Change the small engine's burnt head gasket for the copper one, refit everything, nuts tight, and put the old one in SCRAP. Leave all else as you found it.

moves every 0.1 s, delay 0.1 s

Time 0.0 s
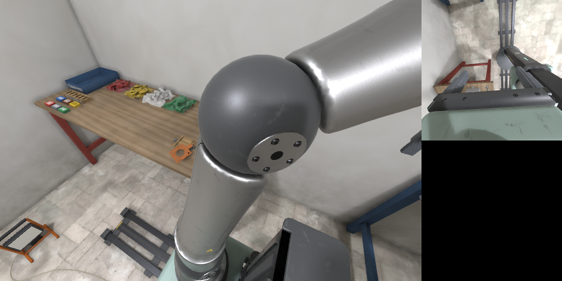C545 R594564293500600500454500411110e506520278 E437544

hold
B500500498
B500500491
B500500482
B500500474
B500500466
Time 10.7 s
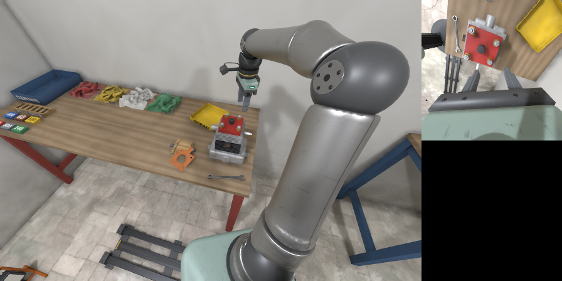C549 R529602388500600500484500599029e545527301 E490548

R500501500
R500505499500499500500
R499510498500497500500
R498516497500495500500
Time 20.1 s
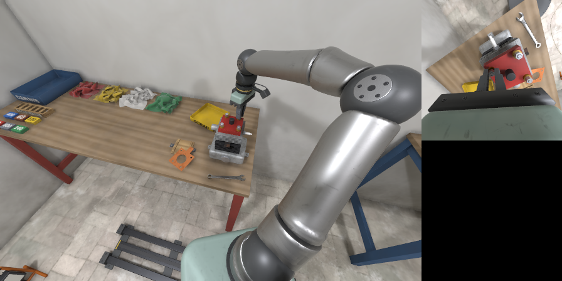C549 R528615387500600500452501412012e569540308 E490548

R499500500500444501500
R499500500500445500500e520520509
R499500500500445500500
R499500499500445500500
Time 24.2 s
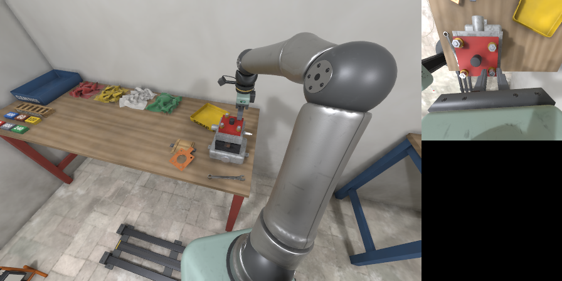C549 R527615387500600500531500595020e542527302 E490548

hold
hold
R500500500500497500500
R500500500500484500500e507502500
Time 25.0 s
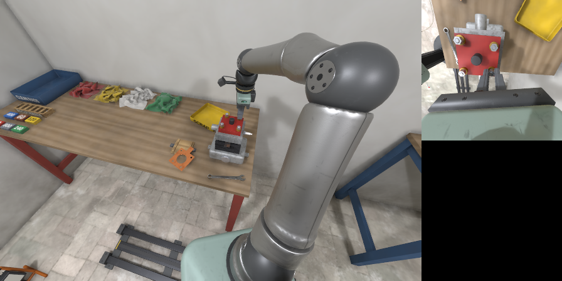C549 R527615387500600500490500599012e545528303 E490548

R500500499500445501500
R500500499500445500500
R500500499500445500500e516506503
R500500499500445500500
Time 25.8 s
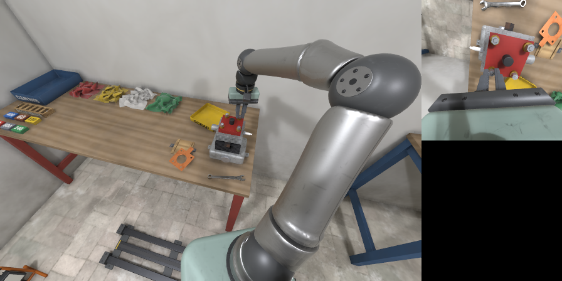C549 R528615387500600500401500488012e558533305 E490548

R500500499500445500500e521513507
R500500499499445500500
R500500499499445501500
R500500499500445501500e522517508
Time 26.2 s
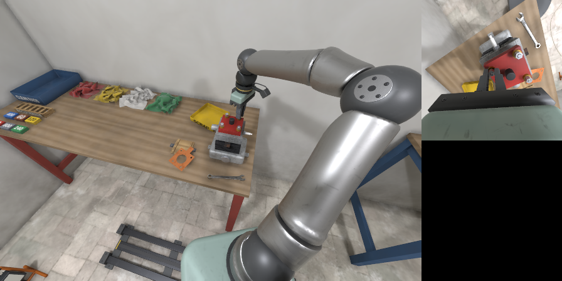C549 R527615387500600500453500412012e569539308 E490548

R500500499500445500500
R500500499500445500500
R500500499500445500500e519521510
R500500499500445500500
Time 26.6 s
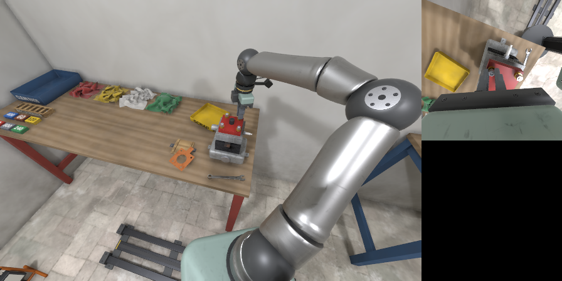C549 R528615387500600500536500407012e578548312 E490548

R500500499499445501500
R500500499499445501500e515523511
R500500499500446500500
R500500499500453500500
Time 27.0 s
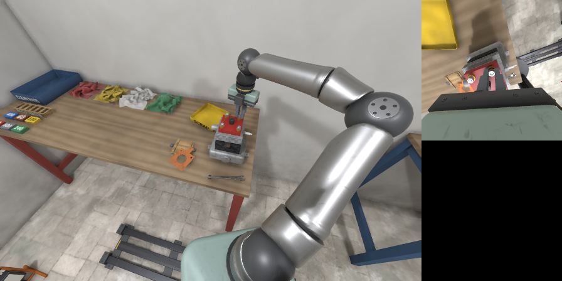C549 R528615387500600500589500455012e583555315 E490548

R500500499500463500510e508516508
R500500499500479500509
hold
R499500500
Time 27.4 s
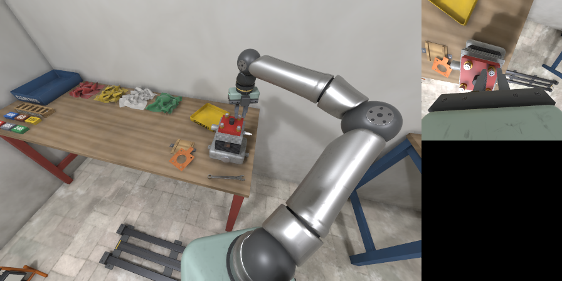C549 R528615387500600500600500510021e586562318 E490548

hold
hold
R500500500500515500500
R500500500500532500500
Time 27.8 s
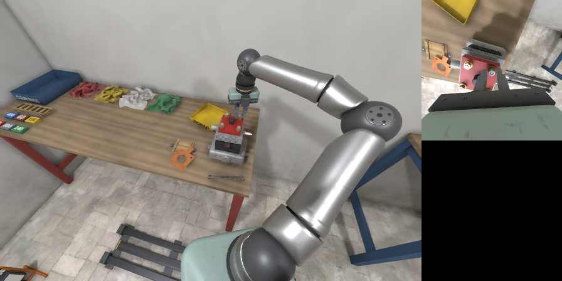C549 R527615387500600500600500506021e586561318 E490548

R500500500500544500500
R500500501500551501500e489482492
R500500500500554500500
R500500500500555500500e486480491
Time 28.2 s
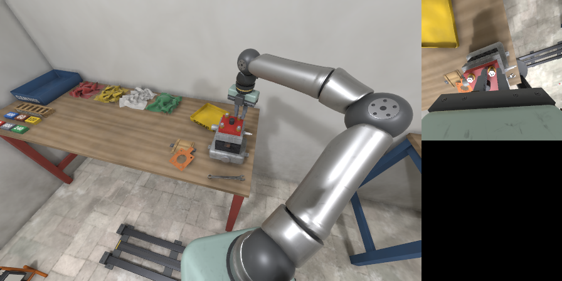C549 R527615387500600500573500432021e580552313 E490548

R499500500500555500500
R500500500500556500500
R500499500500556500500e482482492
R500500500500555500500
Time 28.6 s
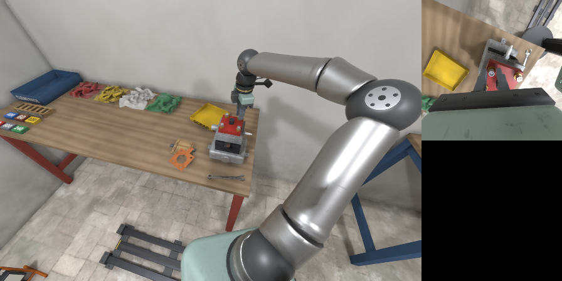C549 R527615387500600500507500400021e575545310 E490548

R500501500499555500500
R499499500500555500500e480486494
R500499500500554500500
R501500500500554500500
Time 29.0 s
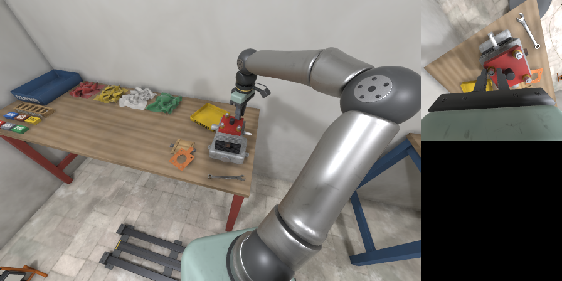C549 R527615387500600500423500437021e564536306 E490548

R500500500500555500500e481489495
R500500500500555500500
R500501500499555500500
R499500500500555500500e484493498
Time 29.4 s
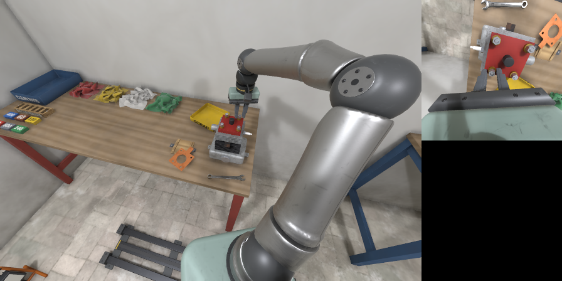C549 R527615387500600499401500517021e555531304 E490548

R500500500500555500500
R501500499500555500500
R499500500500555500500
R500500501500555500500e489497499
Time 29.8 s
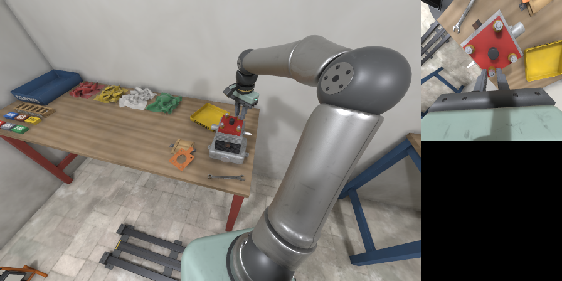C549 R527615387500600500439500579021e550529303 E490548

R500500501499555500500
R500500500499554500500
R499500499500547500500
R500500499500537500479
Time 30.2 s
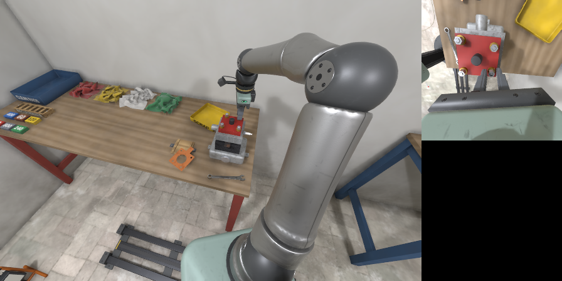C549 R527615387499600500525501597021e543528303 E490548

R501500500500520500500
R500500501500506500500
R500500500
R500500500500497499500
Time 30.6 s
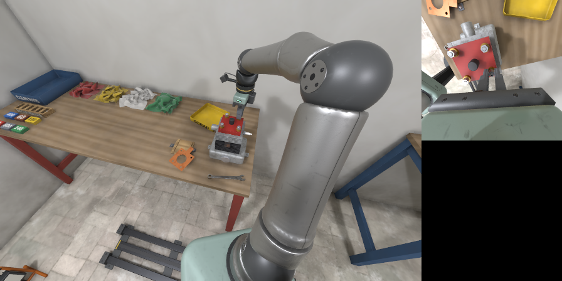C549 R527615387499600500542501591012e542527302 E490548

R500500500500485500500e506501500
R500500500500471500500
R500500500500459500500
R500499500500451500500
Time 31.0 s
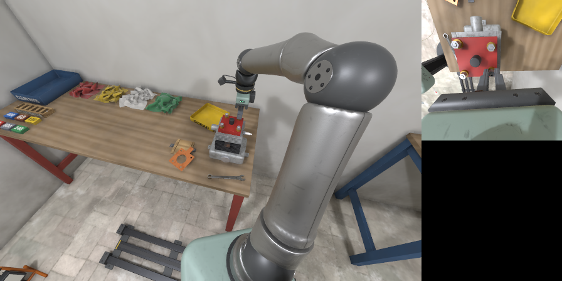C549 R527615387500600500502500600012e544528303 E490548

R500499500500448501500e514504501
R500499500500447501500
R500499500500447500500
R500499501501447500500e515505502
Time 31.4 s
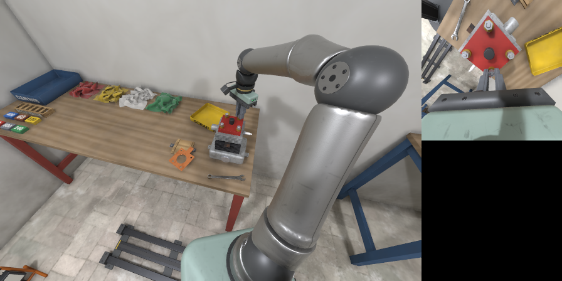C549 R527615387500600499437500577012e548529303 E490548

R500499501501447501500
R500499501500447501500
R500499501500448500500e517507504
R500499501501448500500
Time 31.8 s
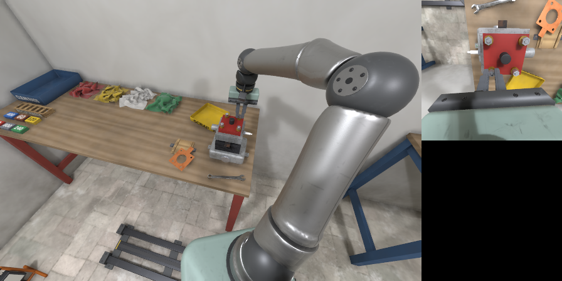C549 R527615387500600499400500497012e557533305 E490548

R499499501501447500500
R499498501501447500500e520512505
R499498501500447501500
R499498501500447501500
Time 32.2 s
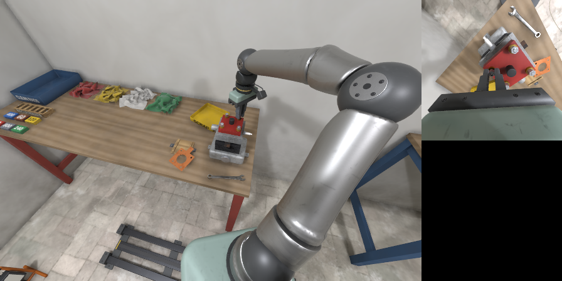C549 R527615387500600499434499425012e565537307 E490548

R499498501501447501500
R499498500501447501500e521516507
R499498500501447501500
R499498500500447501500
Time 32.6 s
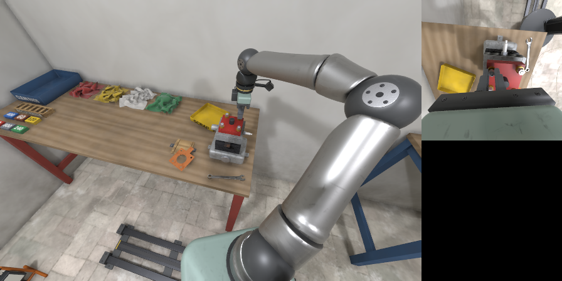C549 R527615387500600500510500400012e574544310 E490548

R499498500500447500500e517520510
R499498500500449500500
R499500500500455501500
R500500500500464501500
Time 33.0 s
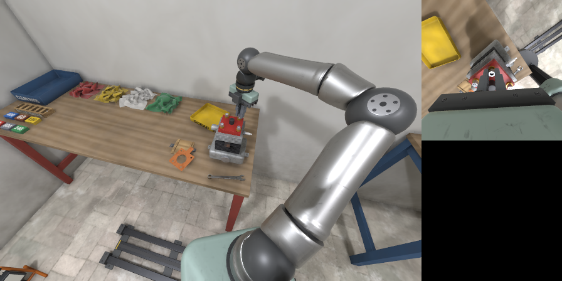C549 R527614387500600500571500429012e579550313 E490548

R500500500500480500500
hold
hold
hold
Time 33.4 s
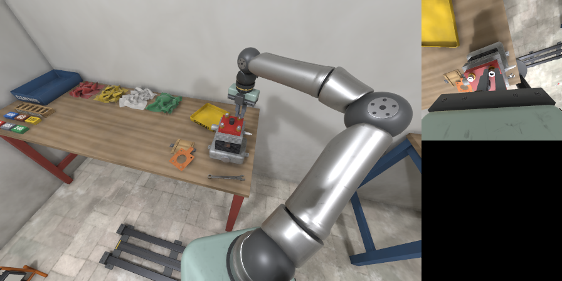C549 R527614387500600499586500450012e582554315 E490548

R500495500e501501500
R500488499
R500480499500502500500
R496476498500505500500
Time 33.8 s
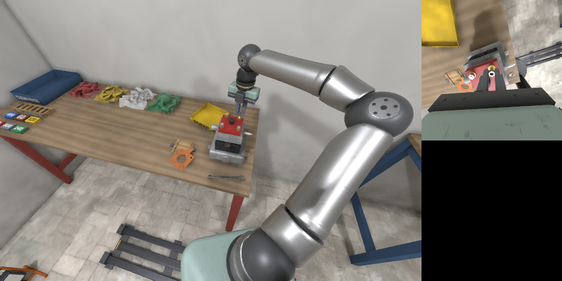C549 R527610387500600500586500449012e581553314 E490548

R482483487500513500500
R466493476500521500500
R455502468500525500500e480478489
R451508466500527500500e477478490
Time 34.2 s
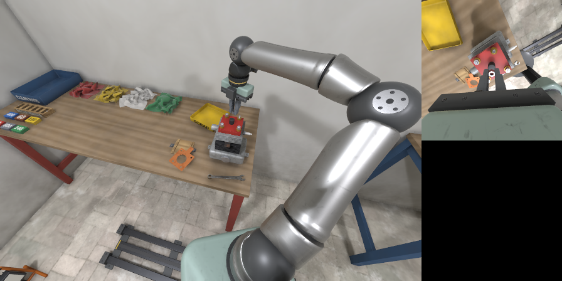C549 R514605377500600500568500426012e574544309 E490548

R450509464500528500500e473477490
R450509464500528500500
R451512465499529501500
R452516466499530501500
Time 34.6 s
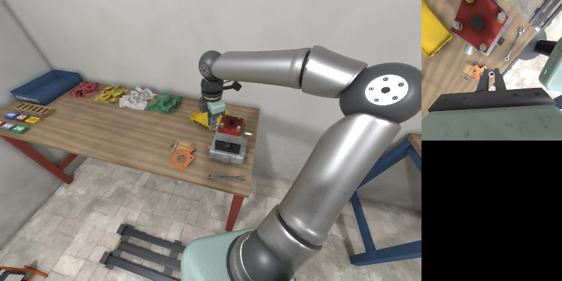C549 R492610361500600500530500405012e560533305 E490548

R456526469500530500500
R462537473500529500500
R473548481500523501500e474501513
R483555488500517501500e481509523
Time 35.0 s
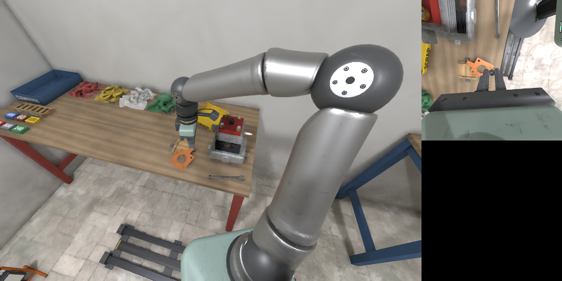C549 R476623351500600500492500400012e547529304 E490548

R492560495500514501500e483514528
R497560499500512500500e484517530
R499556500500511500500e484518529
R500550500501510500500e484517526
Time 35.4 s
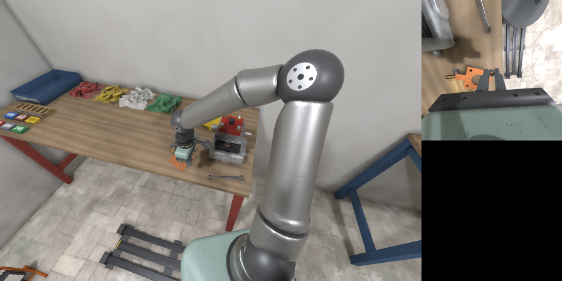C549 R473652348500600499469499405012e537537319 E490548

R500538499501507500500e487514519
R500525500500505500500
R500516500
R501510501
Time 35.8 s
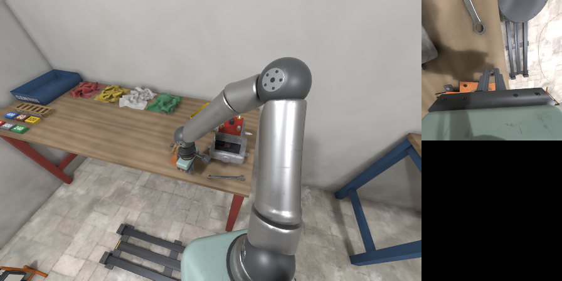C549 R473665348500600500461500408012e532542326 E490548

R500505500
hold
R500500500
hold
R500500500500500500514
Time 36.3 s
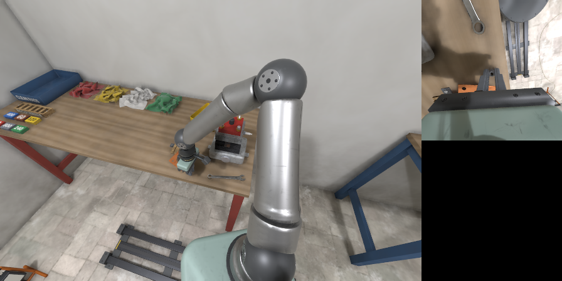C549 R473667348500600500461500408012e531543326 E490548

hold
hold
hold
R500499500
R500494500
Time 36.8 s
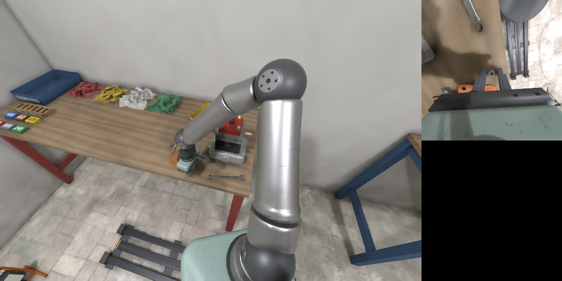C549 R473667348500600500461500408026e532543326 E490548

R500486500500501500500
R500475500500507500500
R501466500500513500500
R502454501500521500500
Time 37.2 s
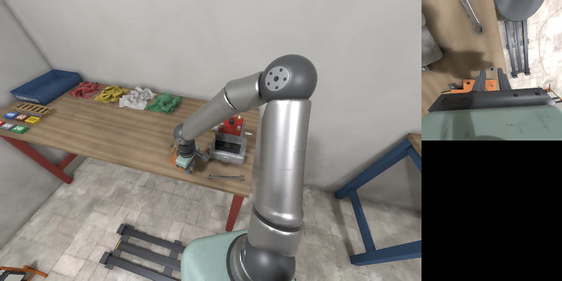C549 R473656348500600500452500412026e534537319 E490548

R504447503500529500500e506474461
R509451507500535500500
R516459512500539500500
R521467516499543500500
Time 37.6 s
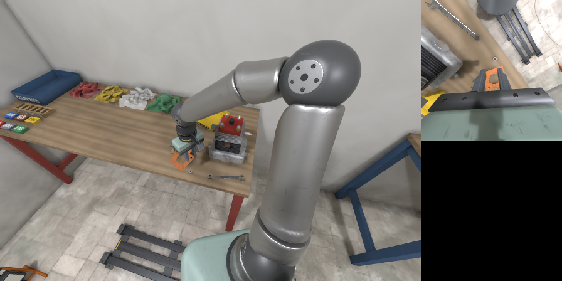C549 R477635351500600501415500448026e535526302 E490548

R524473518499546500500
R527476521500548500500
R529476521500548500500e500495486
R530475522500548500500e502497490
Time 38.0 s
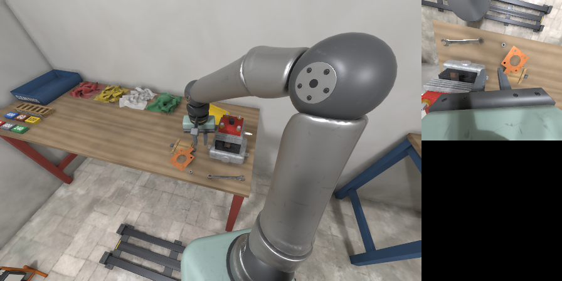C549 R487624359500600500400500509026e533523295 E490548

R530475523500548500500e501498493
R529475522500547500500e501498496
R529476522500546500500
R526480519500543500500
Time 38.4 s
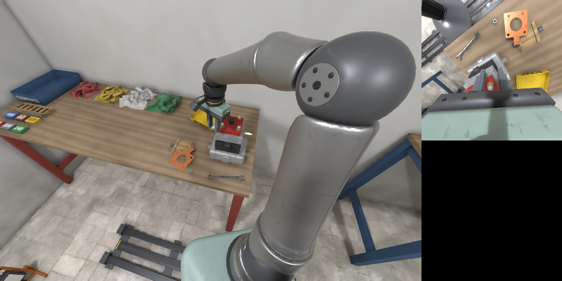C549 R501613369499600500433499574026e534522291 E490548

R520487515500536500500
R511502509500523499500
R504516503500511499500
R501518500500504500500
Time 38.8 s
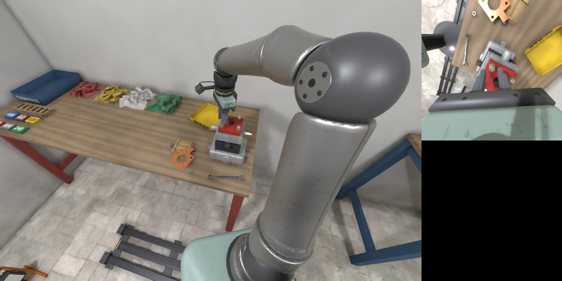C549 R508612374500600500474500597026e535523293 E490548

R500514500
R500508500
hold
hold
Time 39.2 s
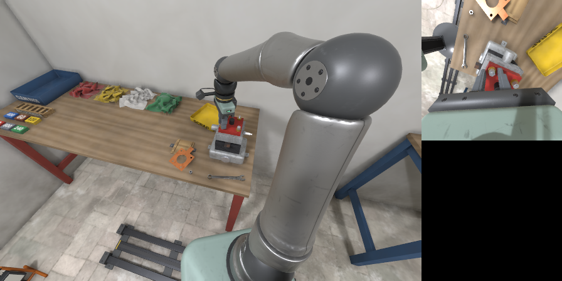C549 R508616374500600500475500597026e535523295 E490548

hold
R499500500500500500474
hold
hold
hold
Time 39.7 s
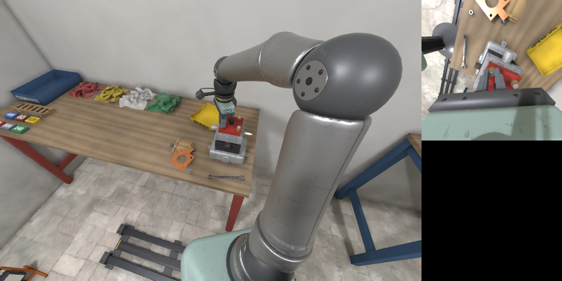C549 R508616374500600500475500597012e535523295 E490548

R500500499500498500500
R501500499500485500500
R501500499500469500500
R500500499500455500500e509502502
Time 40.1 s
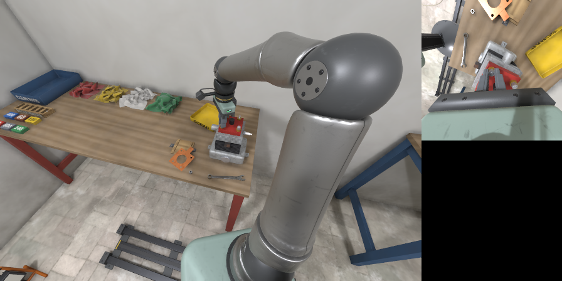C549 R508616374500600500459499591012e536523295 E490548

R500500499500447500500
R500500499500444500500
R500500499500443499500
R500500499500443499500e514504505
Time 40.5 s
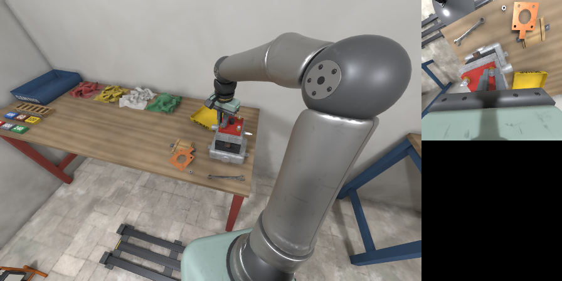C549 R508616374500600500406499535012e540524296 E490548

R500500499500444500500
R500500500499444500500
R500500500499444500500
R500500500500444500500e519507506
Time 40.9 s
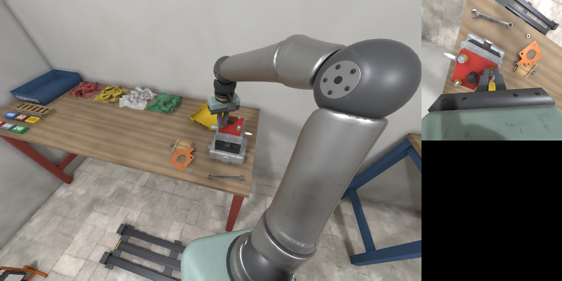C549 R508616374500600500413500450012e546526298 E490548

R500500500500444500500
R500500500500444500500
R500500500500444500500e523511509
R500500500500444500500
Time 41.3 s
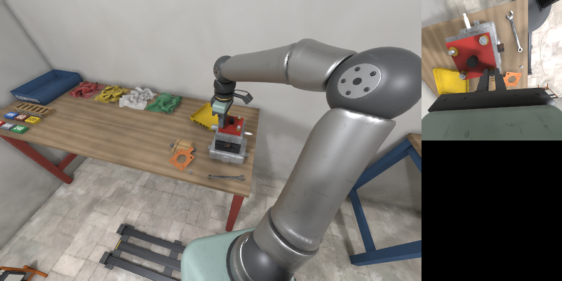C549 R508615374500600500471500404012e553529301 E490548

R500500500500444500500
R500500500500444500500e526518513
R500500500500444500500
R500500500500444500500
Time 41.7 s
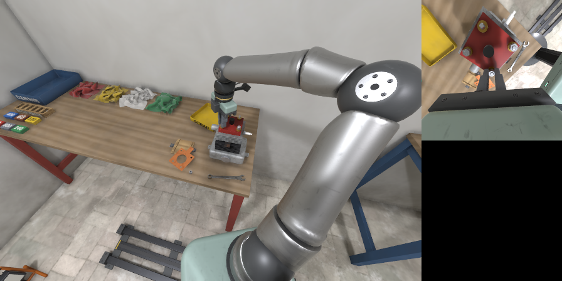C549 R508615374500600500563500423012e566538308 E490548

R500500500499446500500
R500500500499453500500e519522514
R500500500500462501510
R500500500500479501509
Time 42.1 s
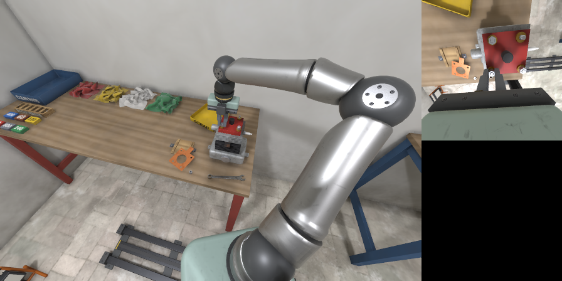C549 R508615374501600500598499481012e573545312 E490548

R500500500500494500500
R499500500500499500500
hold
hold
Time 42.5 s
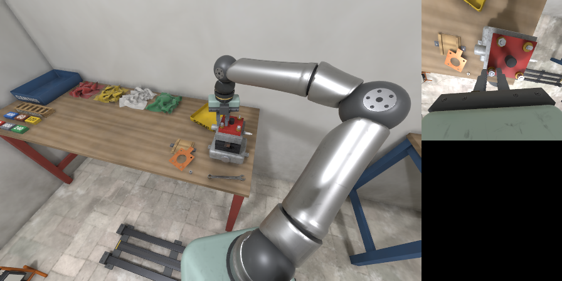C549 R508615375500600500600500501021e575548314 E490548

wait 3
R500500500500515500500
R500500500500532500500
R500500499500544500500
R500500500500552500500e482479487
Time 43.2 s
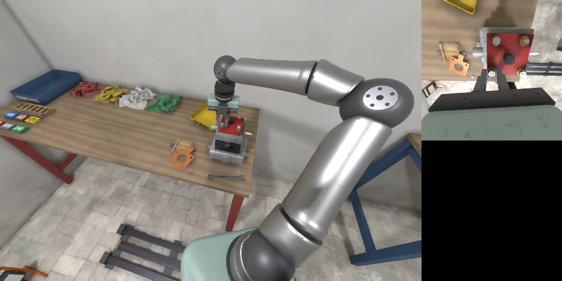C549 R508615375500600500595500468021e570542310 E490548

R500500500500554500500
R500500500500555500500
R500499500500555500500
R500499500500555500500e477485488
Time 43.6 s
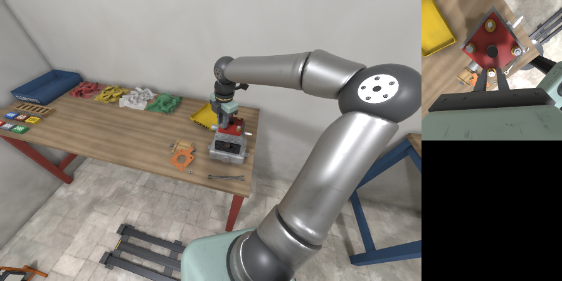C549 R508616374500600500549500413021e563535306 E490548

R500500500500555500500
R500500500500555500500
R500500500500555500500
R500500500500555500500e483492493
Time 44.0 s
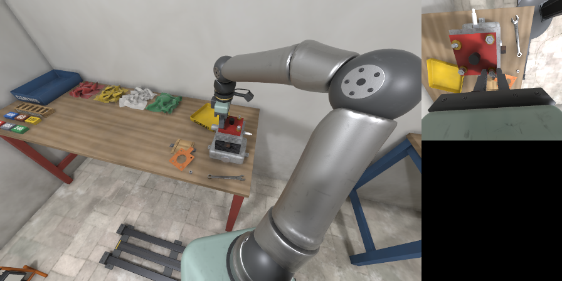C549 R508615375500600500457500410021e550528300 E490548

R500500500500554500500
R500500500500554500500
R499500500500555500500
R500500500500555500500
